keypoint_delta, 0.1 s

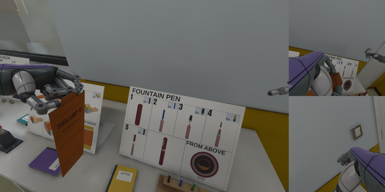R 412 188 337, -36 58 73, 90 0 44, 96, tips 15 -12 123, 21 105 124, 4 106 126, -13 107 122. L -152 155 223, 80 51 -33, -37 -2 -93, 22, tips 18 -21 107, 18 -70 108, 7 -45 62, -10 -43 55. Base. Head 19 33. Camera 528, 0 54 84, 100 0 0

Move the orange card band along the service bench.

R501500499500500500500500500t500500500i500500500m500500500r500500500 L501499499505501513494501486t501485495i502515493m500500500r500500500 B476476500
